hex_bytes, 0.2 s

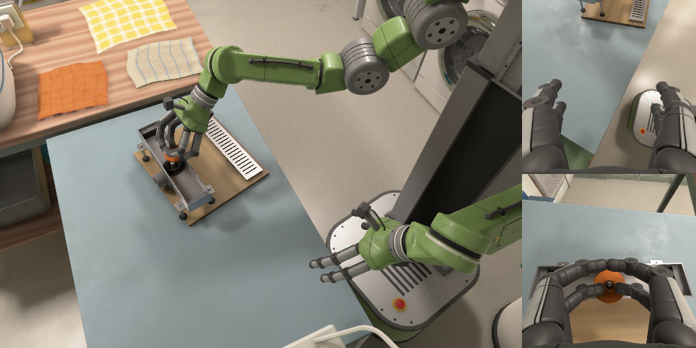R -227 782 603, -59 70 -40, -56 0 83, 0, tips 18 -9 130, 18 4 130, -18 15 130, -18 -15 130. L 157 754 349, -49 80 36, 64 4 77, 126, tips 18 74 147, 18 -74 147, -18 -74 147, -18 74 147. Base. Camera 916, 0 82 57, 100 0 0

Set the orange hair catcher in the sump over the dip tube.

8007FB8A1800800800FFF800800800800800800800800800800800800800800800800800800000800800800800800800800800800800800800800800800
